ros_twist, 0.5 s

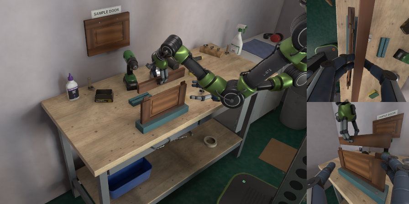R 484 233 1104, 90 43 -1, 43 -90 0, 109, tips 0 -64 146, 12 63 147, -12 63 147. L 636 334 1149, 4 -5 -100, 97 -25 5, 11, tips 0 15 145, 12 -13 145, -12 -13 146. Base. Camera -10 1286 1859, 46 -66 -59, -80 -60 4

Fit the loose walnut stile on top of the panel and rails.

right_twist: {linear: {x: 0.000, y: 0.000, z: 0.000}, angular: {x: 0.00, y: 0.00, z: 0.00}}
right_gripper: {position: 0.109}
right_thumb: {thumb_x: 0.000, thumb_y: 0.000, thumb_z: 0.000}
right_index: {index_x: 0.000, index_y: 0.000, index_z: 0.000}
right_middle: {middle_x: 0.000, middle_y: 0.000, middle_z: 0.000}
left_twist: {linear: {x: -0.039, y: 0.011, z: -0.013}, angular: {x: 0.00, y: 0.00, z: 0.00}}
left_gripper: {position: 0.000}
left_thumb: {thumb_x: 0.000, thumb_y: 0.000, thumb_z: -0.002}
left_index: {index_x: 0.000, index_y: -0.002, index_z: 0.002}
left_middle: {middle_x: 0.000, middle_y: 0.000, middle_z: 0.000}
cmd_vel: {linear: {x: 0.000, y: 0.000}, angular: {z: 0.000}}
